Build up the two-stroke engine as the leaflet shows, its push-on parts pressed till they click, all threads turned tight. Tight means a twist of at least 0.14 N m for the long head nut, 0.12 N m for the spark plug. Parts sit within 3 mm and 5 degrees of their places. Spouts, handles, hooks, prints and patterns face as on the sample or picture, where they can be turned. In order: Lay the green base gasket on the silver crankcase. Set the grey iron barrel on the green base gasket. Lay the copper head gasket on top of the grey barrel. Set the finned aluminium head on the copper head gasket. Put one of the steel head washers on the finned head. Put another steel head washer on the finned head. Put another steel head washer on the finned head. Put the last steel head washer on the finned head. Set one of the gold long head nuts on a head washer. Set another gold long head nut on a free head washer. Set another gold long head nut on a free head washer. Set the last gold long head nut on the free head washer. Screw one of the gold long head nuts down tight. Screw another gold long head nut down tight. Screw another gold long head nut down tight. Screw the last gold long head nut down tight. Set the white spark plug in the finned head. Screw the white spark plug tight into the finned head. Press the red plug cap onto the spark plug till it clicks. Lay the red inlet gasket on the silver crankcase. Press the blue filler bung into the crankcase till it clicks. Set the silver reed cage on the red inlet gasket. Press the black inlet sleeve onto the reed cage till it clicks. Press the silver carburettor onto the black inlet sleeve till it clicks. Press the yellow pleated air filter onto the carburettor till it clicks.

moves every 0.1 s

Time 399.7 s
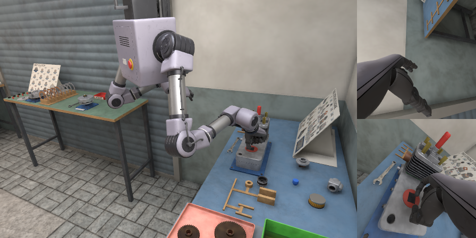C524 R580650488500600500565500576013t516527609i523566611m505544575r489540566l473538559e496605427 L501632615489574567403508475096t515512623i526395624m505394625r484394622l460398603e403605563

Rt499472515i503531515m500527543
Rt500466510i503531509m500552545
Rt501474503i502523500m500556527
Rm500538507
Rt500495499m500517500
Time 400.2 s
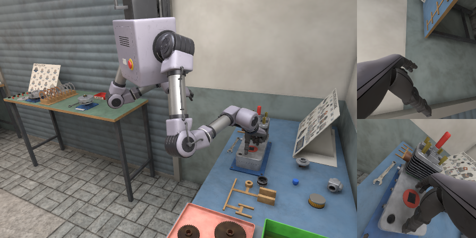C524 R580650488500600500565500576096t515490624i526605625m505600626r489540566l473538559e496605427 L501632615489574567403508475096t515512623i526395624m505394625r484394622l460398603e403605563

hold
hold
hold
R507494492500497500500t500506501i499495501m500498500
R515490483500493500500t500510501i499492501m500495500
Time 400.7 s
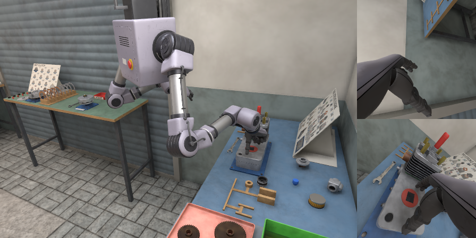C524 R581649486500600500563500578096t515491624i526603625m505605625r489540566l473538559e498603424 L501632616489574567403508475096t515512623i526395624m505394625r484394622l460398603e403605563

R523489473501491500500t500512501i499489501m500491500
R527492469501489500500t500511500i499490500m500490500
R530500466501487500500t500511500i499490500m500489500
R533509464501487500500t500511500i499490500m500489500
R534514463501487499500t500511500i499489500m500489500
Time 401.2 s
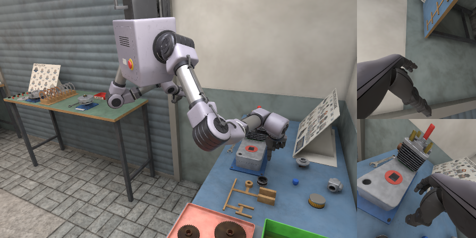C524 R598649468500600501543499590064t515509624i524586626m505589625r489540566l473538559e520582404 L501632615490574567403508476096t515512623i526395624m505394625r484394622l460398603e403605564

R532517464501487500500i499489500m500489500
R529517466500487500500i499490500m500489500
R527516469500488499500t500503500i500495500m500495500
R525515472500489499500t500503500i500497500m500495500
R521514477500491500500t500503500m500496500
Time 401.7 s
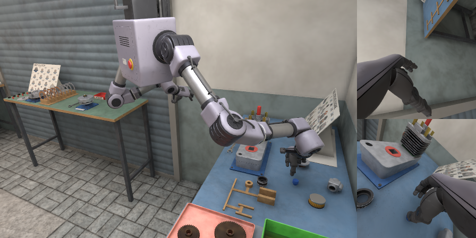C524 R613657451501600503522497597045t515516624i523575626m505577626r489540566l473538559e533584412 L501632615489574567403508475096t515512623i526395624m505394625r484394622l460398603e403605563

R515514483500493500500t500504500
R509515489500496500500t500505499i500497499m500497499
R504510495499498500500t499500500i500499500m500499500
Rt499500500
Ri500501500
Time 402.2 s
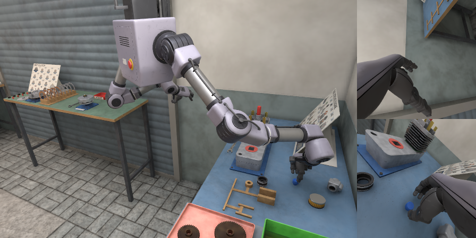C524 R617662447500600503517497599040t515519624i523574625m505574625r489540566l473538559e540586420 L501632615489574567403508475096t515512623i526395624m505394625r484394622l460398603e403605563

hold
hold
R499508499500500498500
R499515499500500497500
R499516500500500498500
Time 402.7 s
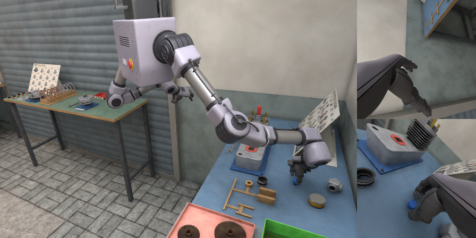C524 R616666447503600503517497599040t515519624i523574625m505574625r489540566l473538559e540588421 L501632615489574567403508475096t515512623i526395624m505394625r484394622l460398603e403605563

R500512500
R501506500
hold
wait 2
Rt500503500i500497500m500496500
Rt500505500i500496500m500495500
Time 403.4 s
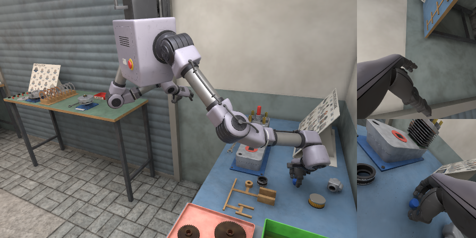C524 R617668447503600503517497599039t515519624i523573625m505573626r489540566l473538559e540589423 L501632615489574567403508475096t515512623i526395624m505394625r484394622l460398603e403605563

Rm500495500
Rt500504500i500496500m500495500
Rt500504500i500496500m500495500
Ri500496500m500495500
Rt500504500i500496500m500494500
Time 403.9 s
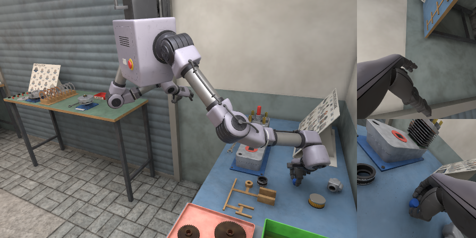C524 R617668447503600503517497599026t515526624i522567625m505565626r489540566l473538559e540589423 L501632615489574567403508475096t515512623i526395624m505394625r484394622l460398603e403605563

Rt500504500i500496500m500494500
Rt500504500i500496500m500494500
Rt500499500i500496500m500499499
Ri500496500m500500499
Rt501505499i500499500m500496499
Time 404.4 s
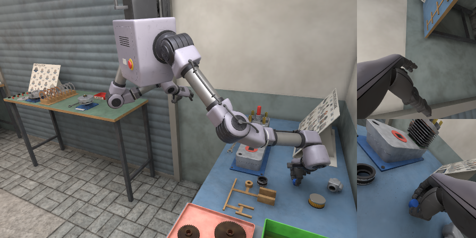C524 R617668447503600503517497599020t514526625i522562625m505561625r489540566l473538559e540589423 L501632615489574567403508475096t515512623i526395624m505394625r484394622l460398603e403605563

Rt501514497i500497499m500492498r500501498l500500498
Rt502518495i500496498m500491497r500500497
Rt501516496i500495498l500500497
Ri500494498m500491496r500500497
Rt501515496i499493498r500500497l500500498
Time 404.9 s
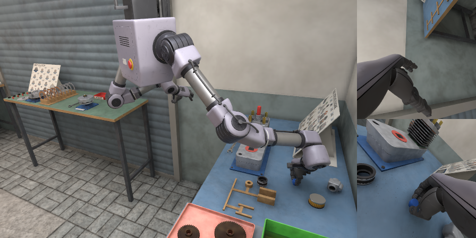C524 R617668447503600503517497599017t515529624i522562625m505560626r489540562l473538556e540589423 L501632615489574567403508475096t515512623i526395624m505394625r484394622l460398603e403605563

Rl500500498
Rt501516496m500490496r500500497l500500498
R500496500t501516495l500500498
R500489500t501517495i499493498m500490495r500501497l500501498
R495483503500498500500l500501498
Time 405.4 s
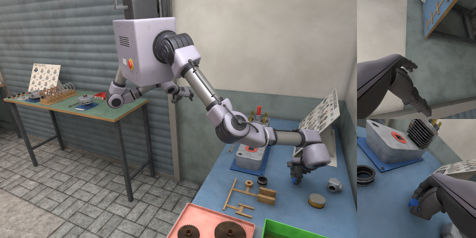C524 R616667447503600503517497598017t515529624i522562625m505559626r489540559l473538554e540588422 L501632615489574567403508475096t515512623i526395624m505394625r484394622l460398603e403605563

R487480509500494500500i499492498m500489495l500501498
R478478516500490500500t501519494r500501499
R472477521500487501500t501520494i499491497m500488495l500501499
R468474523500485501500r500501499l500501499
R465472525501483501500r500501499
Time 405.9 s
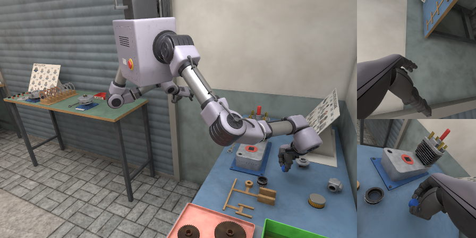C524 R604654456503600502498498600016t515529624i522562625m505559626r488542556l472540551e533582410 L501632615489574567403508475096t515512623i526395624m505394625r484394622l460398603e403605564

R464473526501483501500m500488494
R463474527500483501500
R463479527500482501500
R462484527500481501500
R463490528500482502500
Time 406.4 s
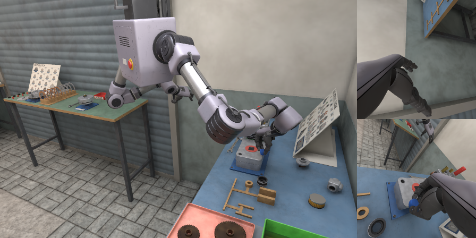C524 R584641470501600503465498594016t515529624i522561625m505559626r488543556l472540551e529576403 L501632615489574567403508475096t515512623i526395624m505394625r484394622l460398603e403605563

R465496526500484502500
R468500524501485501500
R472505521501486501500
R478510517500489501500
R485513512500493501500
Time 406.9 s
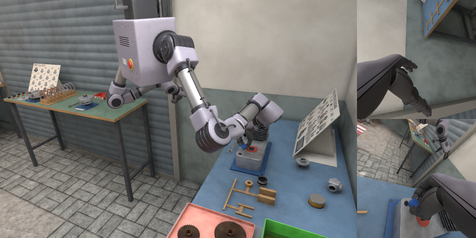C524 R568642481499600503443497582016t515529624i522561625m505559626r488543556l472540551e521591414 L501632615489574567403508475096t515512623i526395624m505394625r484394622l460398603e403605563

R491512506500496500500
R497506502500498500500
hold
R501500500
hold
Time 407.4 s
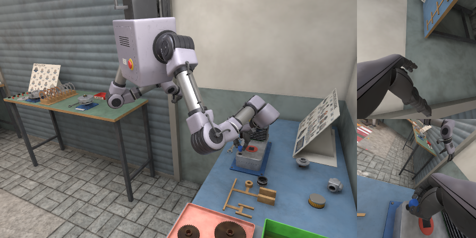C524 R565646483498600503438497579016t515529624i522561625m505559626r488543556l472540551e519596418 L501632615489574567403508475096t515512623i526395624m505394625r484394622l460398603e403605563

hold
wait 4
R501500499
hold
R500500500
hold
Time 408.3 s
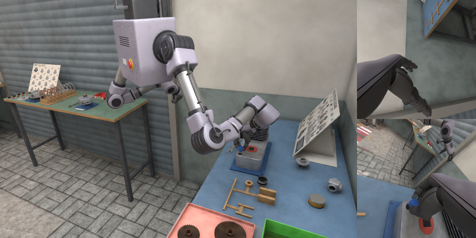C524 R565646483498600503438497579016t515529624i522561625m505559626r488543556l472540551e519596418 L501632615489574567403508475096t515512623i526395624m505394625r484394622l460398603e403605563

hold
R500502500
R500504500499500499500
R500505501
R500506501500500499500
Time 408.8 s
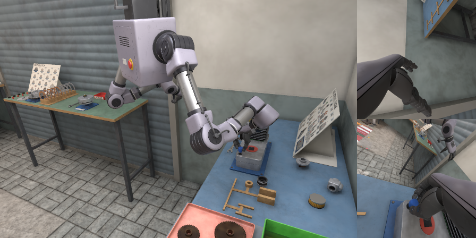C524 R565647483499600502438498579016t515529624i522561625m505559626r488543556l472540551e518597419 L501632615489574567403508475096t515512623i526395624m505394625r484394622l460398603e403605563

R500506500
R500505499
R500505500
R500504500
R500504500
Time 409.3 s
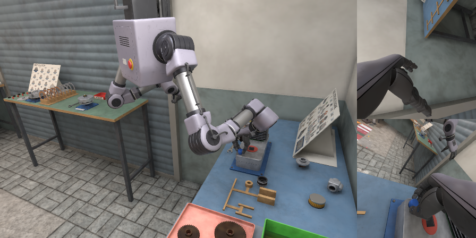C524 R565650483500600502438498579016t515529624i522561625m505559626r488543556l472540551e517599421 L501632615489574567403508475096t515512623i526395624m505394625r484394622l460398603e403605563

R500505500
R499506500
R499499500
hold
R500500499
